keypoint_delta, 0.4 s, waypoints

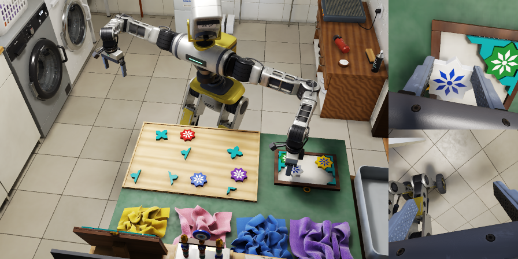R -436 1219 1594, 0 100 0, -81 0 58, 110. L 356 1333 1043, -1 100 0, 25 0 97, 54. Base. Camera 1413, -2 72 69, 100 3 0

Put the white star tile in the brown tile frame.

R500500500 L596509496495500479512500518 B500500500
